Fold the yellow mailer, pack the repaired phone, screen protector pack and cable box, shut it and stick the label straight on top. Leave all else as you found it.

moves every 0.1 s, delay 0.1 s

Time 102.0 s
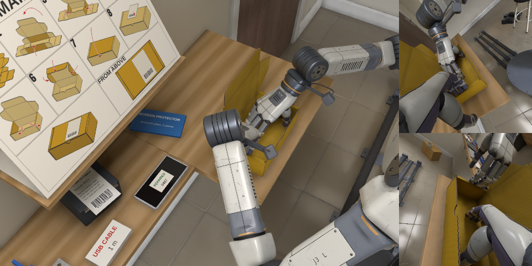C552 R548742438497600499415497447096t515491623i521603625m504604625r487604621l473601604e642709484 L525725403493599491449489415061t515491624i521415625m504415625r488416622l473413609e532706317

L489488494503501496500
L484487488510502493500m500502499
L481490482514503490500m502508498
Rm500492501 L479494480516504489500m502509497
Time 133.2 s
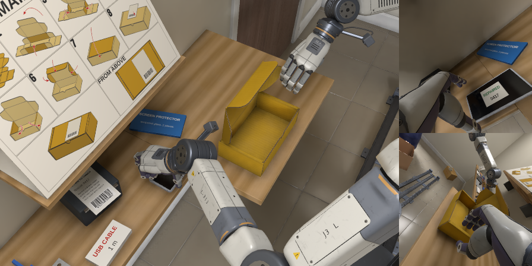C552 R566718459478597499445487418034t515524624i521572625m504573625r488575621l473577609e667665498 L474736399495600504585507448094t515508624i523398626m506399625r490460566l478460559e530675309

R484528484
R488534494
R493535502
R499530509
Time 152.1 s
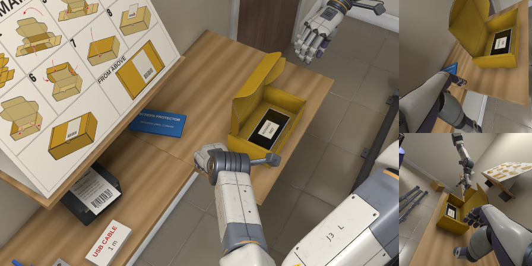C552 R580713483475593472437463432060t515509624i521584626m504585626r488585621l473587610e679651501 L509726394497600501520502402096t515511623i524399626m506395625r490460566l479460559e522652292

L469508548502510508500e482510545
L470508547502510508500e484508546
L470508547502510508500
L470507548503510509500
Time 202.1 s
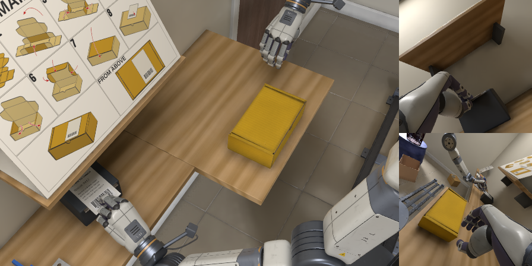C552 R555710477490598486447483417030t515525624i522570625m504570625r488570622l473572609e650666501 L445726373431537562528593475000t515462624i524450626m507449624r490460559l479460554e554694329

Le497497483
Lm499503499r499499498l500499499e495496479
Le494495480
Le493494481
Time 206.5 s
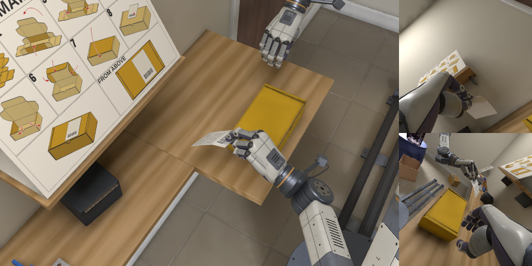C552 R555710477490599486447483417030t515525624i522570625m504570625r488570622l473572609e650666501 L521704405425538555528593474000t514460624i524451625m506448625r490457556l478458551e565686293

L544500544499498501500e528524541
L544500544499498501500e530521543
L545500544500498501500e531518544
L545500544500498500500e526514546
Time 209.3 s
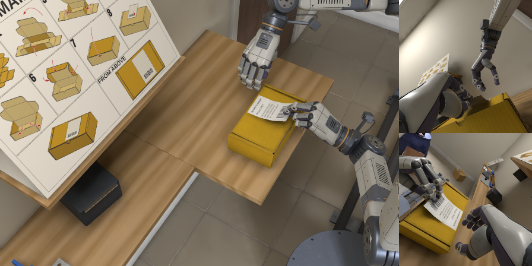C552 R541719465497600494449493414040t515519624i521574625m504575625r488575622l473577609e633672495 L559723440420537547538592491000t515460623i523451625m506448624r490457556l478458551e593700338

R496508462503499498500
R496508465503500499500
R498511477502500499500
R499512489
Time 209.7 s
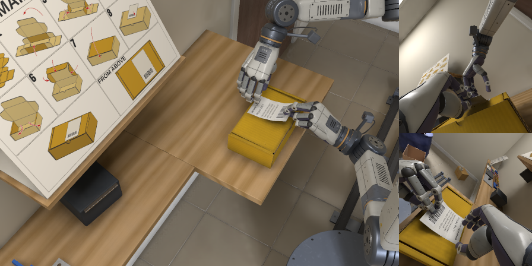C552 R540722454499600498449497414040t515519624i521574625m504575625r488575622l473577609e630675492 L559723440420537547538592491000t515460623i523451625m506448624r490457556l478458551e593700338

R500514498
R500513500
R500509500
Lt503489496i500501499m500504498
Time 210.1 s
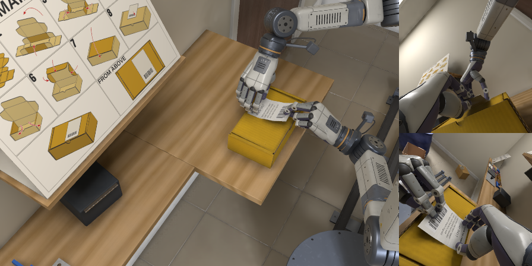C552 R540726451499600498449498414041t515518624i521574625m504574625r488575622l473577609e629676490 L560723440420537547538592491000t515460623i523451625m506448624r490457556l478458551e593700338

Lt501496499i500501500m500501500
Rt500502501 Lt500501500i500499500m500499500
Lt500503500i500497501m500497500
Lt500505500i501495501m500495500
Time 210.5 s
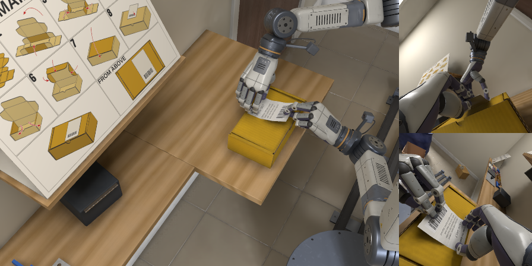C552 R540726451499600499449499414041t515518624i521574625m504574625r488575622l473577609e629676490 L560723440420537547538592491000t515461624i524451625m506448625r490457556l478458551e593700338

Rt500502500 Lt500509500i500486500m500491501r500502504l500502503
Lt500510500i499491499r500501504l500501503
Lt501509500i500491499r500502507l501502506
Lt501506500l501501502
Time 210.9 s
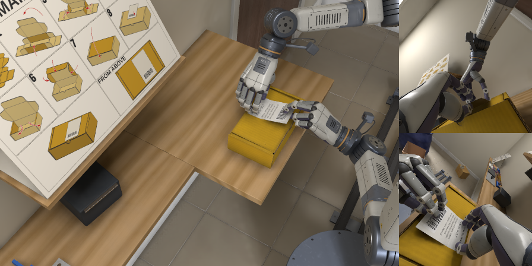C552 R540726451499600499449499414041t515518625i521574625m504574625r488575622l473577609e629676490 L560723440420537547538592491014t514470624i523442626m506440625r490459559l478459553e593700338

Rt500503500 Lm501499500r500500504l501502504
Lr500500502
Lt501501501r500500502l500500503
Lt502501501r500500502l500500502
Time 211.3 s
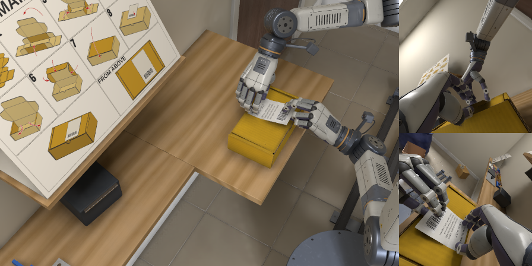C552 R540726451499600499449499414041t515518625i521574625m504574625r488575622l473577609e629676490 L559723440420537547537592491021t514474624i524438625m506438625r490459564l479461557e593700338

Lt502501501r500500502
Lt502501501
Rt499504500m501501501 Lt502500501
hold
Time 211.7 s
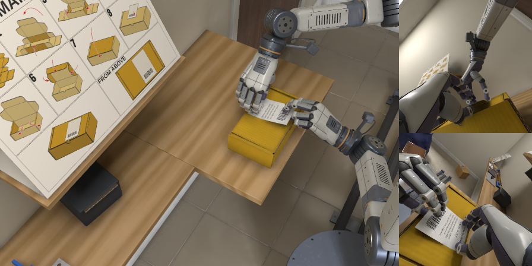C552 R540726451499600499449499414041t515518625i521574625m504574625r488575622l473577609e629676490 L560723440420537547538592491020t515473624i524438626m507438625r490459566l478461559e593700338

hold
Lt502499500
Rt499504499 L500500501t502500500i500499500m500499500
Rm500501500 L506499497t501500499e500500497
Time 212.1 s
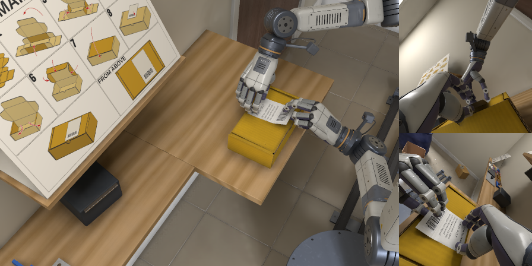C552 R540726451499600499449499414040t515519625i521574625m505574625r488575622l473577609e629676490 L560723440420537547538592491020t515473625i524438626m507438625r490459566l478461559e593700338

L514497492i500499500e503500492
L518494484498501499500t500499499
Rm499501501 L517491477496501498500t499497500
L509485464492502496500
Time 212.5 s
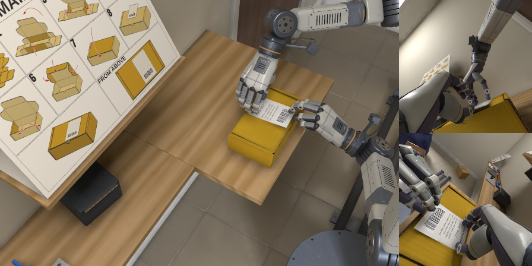C552 R540726451499600499449499414040t515519624i521574625m505575625r488575622l473577609e629677490 L564722437421538547538592490021t516473624i524437626m507437625r490459566l478461559e594700335

L500479454489503494500t499502500i500495500m500495500
R505506497 L487476447488504492500t500516500i500483500m500483500e492485430
R511506494t500504500 L479477447490503492500t500525500i500476500m500478500e486481435
R517506491m500500501 L472479448493501492500i500479500m500479500e482478441
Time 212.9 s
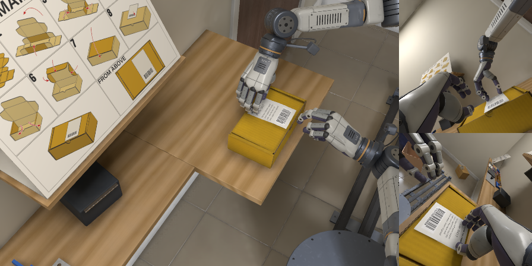C552 R540726451498600499449498414040t514519624i521574625m504575625r488575622l473577609e630677490 L566715421426550544544587476028t515474624i524432626m507431626r490459566l478461559e595697313

R519506490 L471481450494500492500e482476446
R520506490t503501501 L479487465497500494500
R519505490t504499501 L490494483
R519506490t505498501m501501500
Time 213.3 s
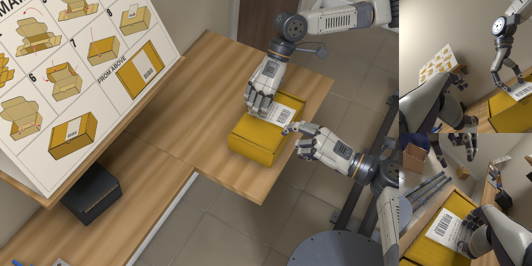C552 R546726448498600499449498414036t512523624i521574625m503574626r488575622l473577609e635677491 L556708402433561541553579468069t515495624i524411626m507411626r490459566l478461559e588688292

R519506491t506497501
R520505491
R520505490t506496501 L500500501
R519505490
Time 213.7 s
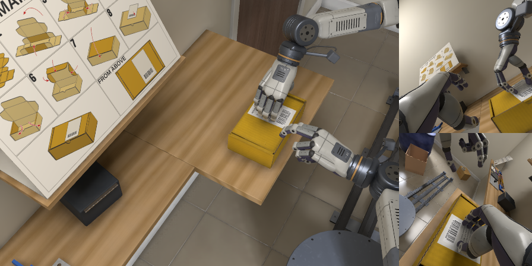C552 R552727444498600499449498414037t513523624i521574625m504575626r488575622l473577609e640677491 L555708401433561541553579469070t515496624i524411626m507411626r490459566l478461559e588688291

R518505490t505496500
R513504493
R508503496
R504492500t503498500m500499500
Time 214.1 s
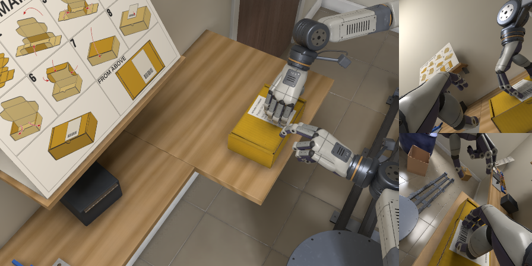C552 R558727440499600499449499414040t516519624i521574625m504575626r488575622l473577609e645677491 L555708401432561541553579469070t515496624i524411626m507411626r490459566l478461559e588688292

R503478502t502495500i500504500m500504500r500504500l500504500 L500500500
R506468516498501501500t498485500i500515500m500515500r500514500l500512500
R512468534496503503500t496487500r500514500
R517472549494504504500r500511500
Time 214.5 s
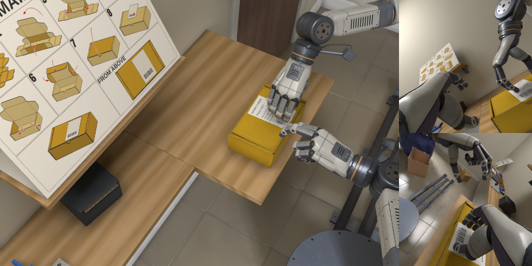C552 R560720442499600498449498414050t519514625i521579626m504579626r488579622l473581609e646675493 L555708401432561541553579469070t515496624i524411626m507411626r490459566l478461559e588688292

R519474555493504504500
R519475556493504504500
R519477554493504504500
R513484539495503503500
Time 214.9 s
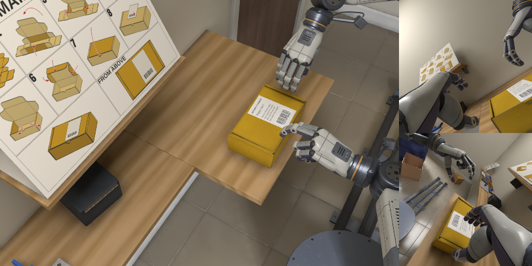C552 R566710461493599490445488418070t515504624i521589625m504589626r488590622l473589609e660663501 L555708402432561541553579469070t515496624i524411626m507411626r490459566l478461559e588688292

R507492519
hold
hold
hold
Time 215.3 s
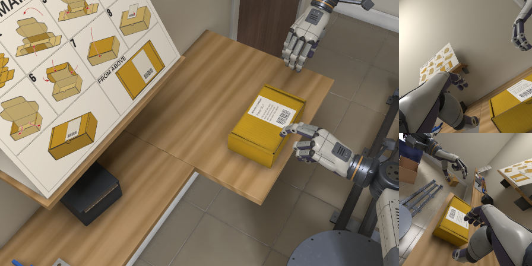C552 R570705471490598486443482420070t515504624i521589625m504590626r488590622l473589609e667657503 L555708401432561541553579469070t515496624i524411626m507411626r490459566l478461559e588688292

hold
hold
hold
hold
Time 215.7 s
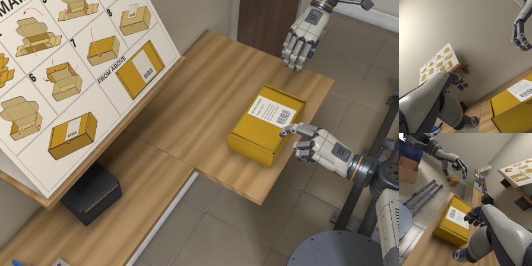C552 R570705471490598486443483420070t515504624i521589625m504590626r488590622l473589609e666657503 L555708401432561541553579469070t515496624i524411626m507411626r490459566l478461559e588688292

hold
hold
hold
hold
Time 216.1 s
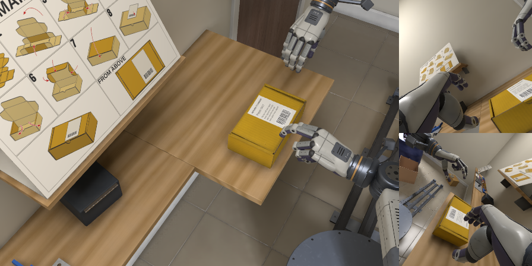C552 R570705471490599486443483420070t515504624i521589625m504590626r488590622l473589609e666657503 L555708401432561541553579469070t515496624i524411626m507411626r490459566l478461559e588688292

done
